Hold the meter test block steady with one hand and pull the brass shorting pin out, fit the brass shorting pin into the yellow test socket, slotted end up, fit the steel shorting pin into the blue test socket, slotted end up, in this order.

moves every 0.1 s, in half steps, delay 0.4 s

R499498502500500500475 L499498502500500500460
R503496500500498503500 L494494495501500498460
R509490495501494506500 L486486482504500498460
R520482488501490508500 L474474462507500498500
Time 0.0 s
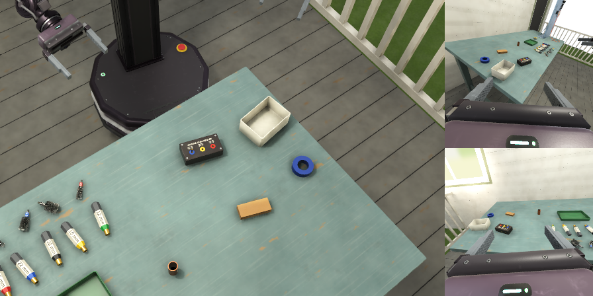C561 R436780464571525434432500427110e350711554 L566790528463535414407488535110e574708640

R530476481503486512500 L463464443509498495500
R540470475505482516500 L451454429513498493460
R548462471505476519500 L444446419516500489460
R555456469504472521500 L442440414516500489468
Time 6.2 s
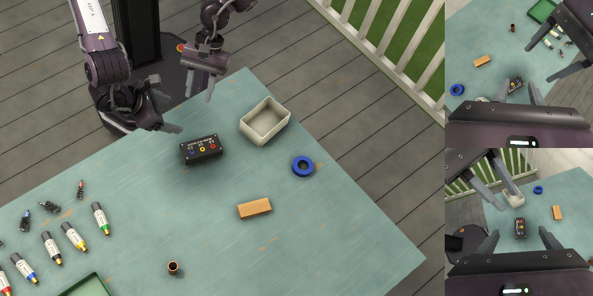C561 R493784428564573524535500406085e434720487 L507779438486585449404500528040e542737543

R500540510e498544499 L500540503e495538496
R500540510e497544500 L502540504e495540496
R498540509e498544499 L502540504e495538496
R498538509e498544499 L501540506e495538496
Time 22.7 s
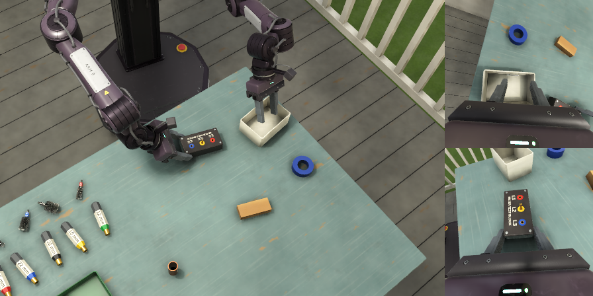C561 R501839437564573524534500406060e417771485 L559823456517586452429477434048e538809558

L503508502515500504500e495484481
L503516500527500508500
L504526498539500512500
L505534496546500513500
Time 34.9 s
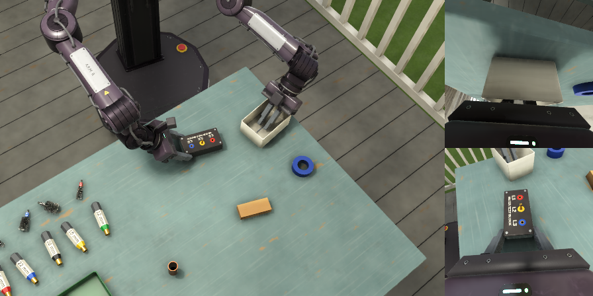C561 R501839437564573524534500406060e417771485 L558840459454574451572499430014e533802550

L499498504
hold
hold
Le519498505
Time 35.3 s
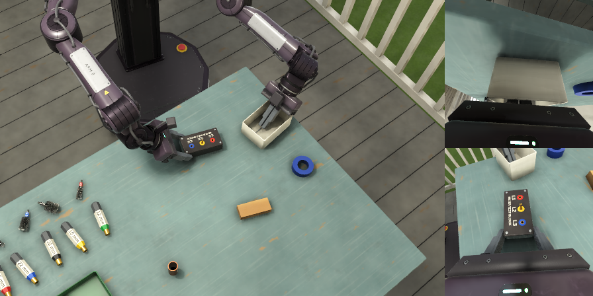C561 R501839437564573523534500406060e417771485 L558840459454574451572499430003e533802550

L500498503e535496510
Le545494514
Le546492516
Le546490516
Le543488513
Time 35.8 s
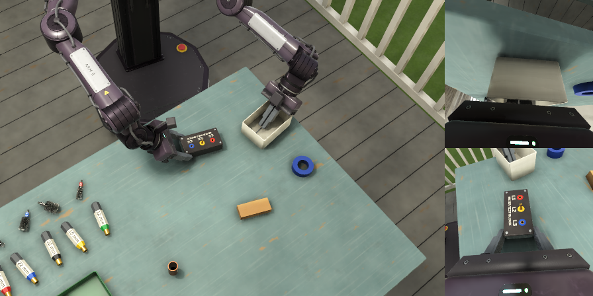C561 R501839437564573524534500406060e417771485 L557840459454574451572499430003e536801551

Le540488514
Le536486513
Le533484510
Le533482510
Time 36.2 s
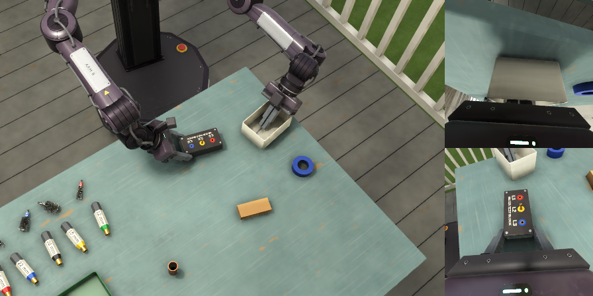C561 R501839437564573524534500406060e417771485 L558840459454574451572499430003e545800554

Le530484511
L499498504e527482508
Le527480508
Le525478507
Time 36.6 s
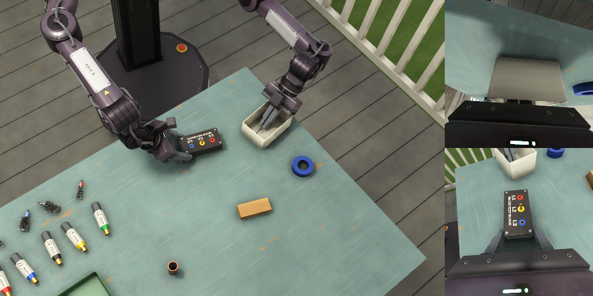C561 R501839437564573524534500406060e417771485 L558840459454574451572499430003e552798557

Le522478504
Le522476504
Le520476503
Le519476505
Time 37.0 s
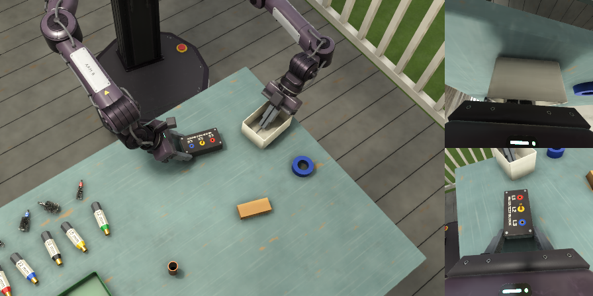C561 R501839437564573524534500406060e417771485 L558840459454574451572499430003e557795559

Le519474502
Le518474504
Le516474502
Le514474501
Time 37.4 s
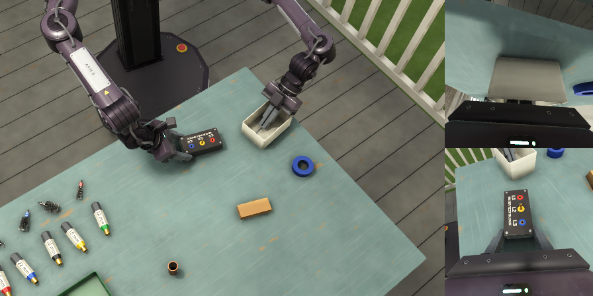C561 R501839437564573523534500406060e417771485 L558840459454574451572499430003e561793561

Le513472500
Le511472499
L499494504e511472499
L499480504e510474500
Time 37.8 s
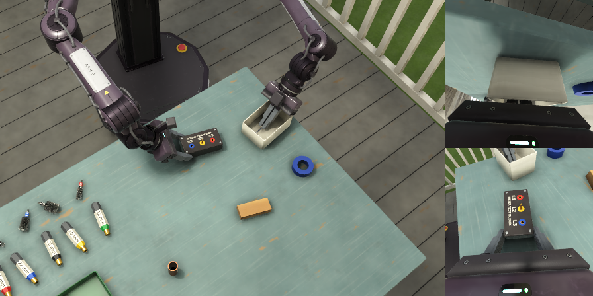C561 R501839437564573524534500406060e417771485 L558840459454574451572499430003e567787564

L498460503e507474498
L496436502
L492420501497502498500
L482428496489514489500
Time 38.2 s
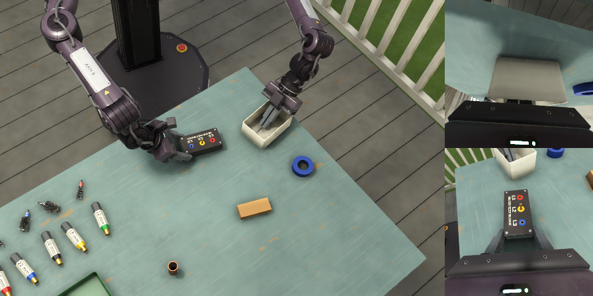C561 R501839437564573524534500406060e417771485 L558840459454574451572499430003e571782565

L469446491478530476500
L451468485467544461500
L442480480458556450500
L439488478456560446500
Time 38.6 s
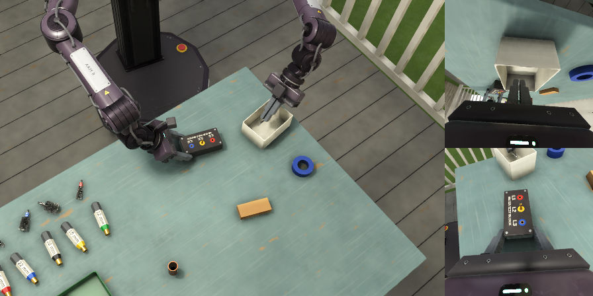C561 R501839437564573524534500406060e417771485 L557826459455574450571496429003e574777566

L437488476456562443500
L436488478457562441500
L436490478460562438500
L437496476461562436500
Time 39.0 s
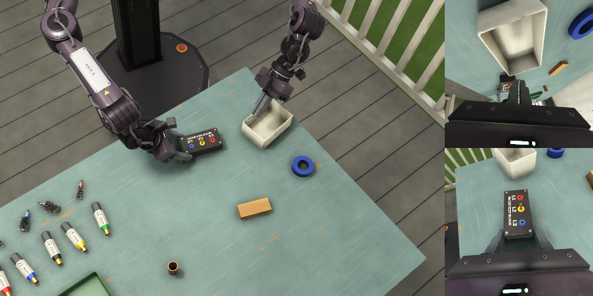C561 R501839437564573524534500406060e417771485 L546819454459574447534458416003e574775566

L437498476462562438500
L437500476464562436500
L439502478466560433500
L439504478467560431500
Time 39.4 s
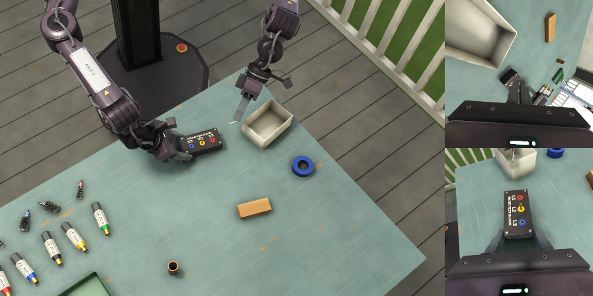C561 R501839437564573524534500406060e417771485 L534818450465574442477433429003e573772563

L439506478469558433500
L443506479475554438500
L452506483479546446500
L466514489484534459500
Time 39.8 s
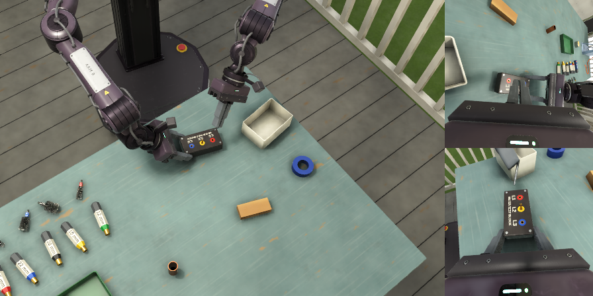C561 R501839437564573524534500406060e417771485 L518819443474572436416450479003e566765555

L478524496491522473500
L490526500495512486500
L498524503
L502514504
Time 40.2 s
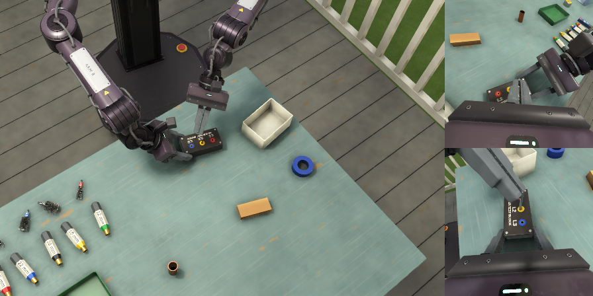C561 R501839437564573524535500406060e417771485 L506821438480570431402492520003e559761549

hold
hold
hold
L502498504497500500500
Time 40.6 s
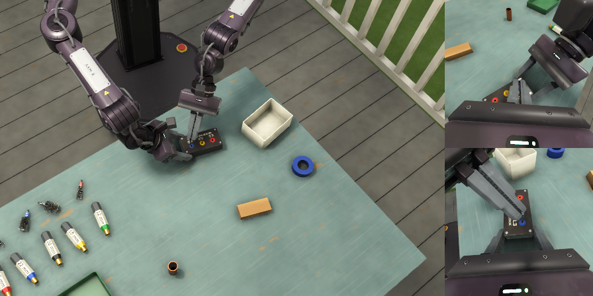C561 R501839437564573524535500406060e417771485 L504826437481570431404502528003e558762548

L505498506495500504500
L505500506494500505500
L502502504
L500504503
L500506503
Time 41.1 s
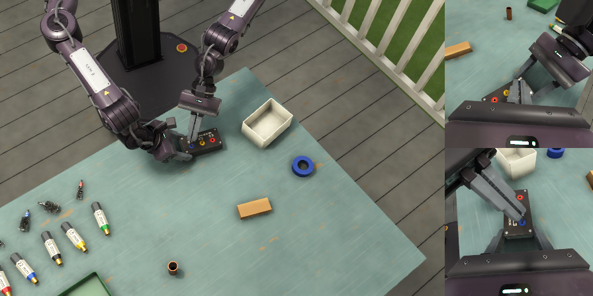C561 R501839437564573524535500406060e417771485 L505827437481569430404502528003e559763549

L500508503
L500508503
L500508503
L500508503
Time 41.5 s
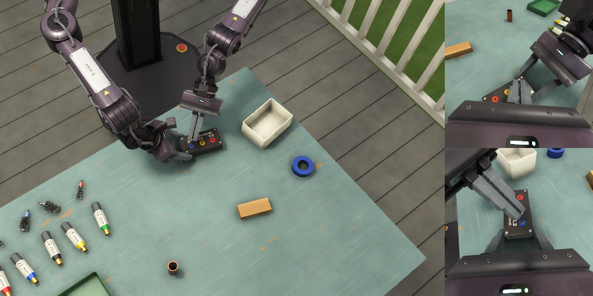C561 R501839437564573524534500406060e417771485 L505828438480567429404501528003e560764550

L500508503
L500510503
L502510504
L502514504
